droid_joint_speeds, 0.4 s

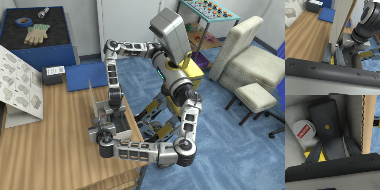R joints 104 2 -110 90 -75 71 -8, 394 57 32, 0 0 -100, -100 -2 0, 63. L joints 102 55 -108 84 -17 61 -84, 497 151 179, 1 -90 -43, -100 -1 0, 8. Torso joints 295. Base. Camera 535 647 902, -31 -61 -73, -93 35 10

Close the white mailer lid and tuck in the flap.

[0.13, 0.04, 0.12, 0.01, 0.12, 0.14, -0.03, 0.43, 0.00, 0.00, 0.00, 0.00, 0.00, 0.00, 0.00, 0.94, 0.000, 0.000, 0.000, 0.000]
